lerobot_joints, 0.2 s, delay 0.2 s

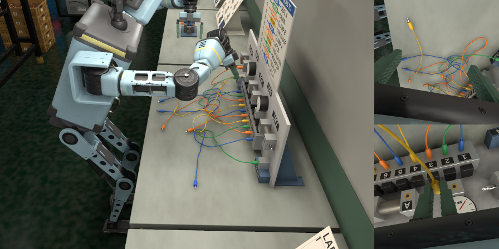R joints 113 7 -72 78 55 -94 65, 632 5 189, 50 0 -86, 0 100 1, 13. L joints 128 74 -79 112 118 -97 -47, 412 330 241, -1 -34 -94, 100 -2 -1, 110. Torso joints 413. Base. Camera 387 -1339 912, 1 80 -60, 100 0 2
{"right_j1.pos": 112.7, "right_j2.pos": 6.7, "right_j3.pos": -72.0, "right_j4.pos": 77.7, "right_j5.pos": 54.7, "right_j6.pos": -94.2, "right_j7.pos": 64.6, "right_grip.pos": 11, "left_j1.pos": 128.1, "left_j2.pos": 74.3, "left_j3.pos": -78.9, "left_j4.pos": 112.0, "left_j5.pos": 118.0, "left_j6.pos": -96.7, "left_j7.pos": -47.1, "left_grip.pos": 100, "t1.pos": 413.4, "forward.pos": 0.0, "left.pos": 0.0, "turn_left.pos": 0.0}

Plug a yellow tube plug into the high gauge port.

{"right_j1.pos": 112.3, "right_j2.pos": 5.5, "right_j3.pos": -72.3, "right_j4.pos": 76.4, "right_j5.pos": 54.2, "right_j6.pos": -93.6, "right_j7.pos": 64.5, "right_grip.pos": 0, "left_j1.pos": 128.1, "left_j2.pos": 74.3, "left_j3.pos": -78.9, "left_j4.pos": 112.0, "left_j5.pos": 118.0, "left_j6.pos": -96.7, "left_j7.pos": -47.1, "left_grip.pos": 100, "t1.pos": 413.4, "forward.pos": 0.0, "left.pos": 0.0, "turn_left.pos": 0.0}
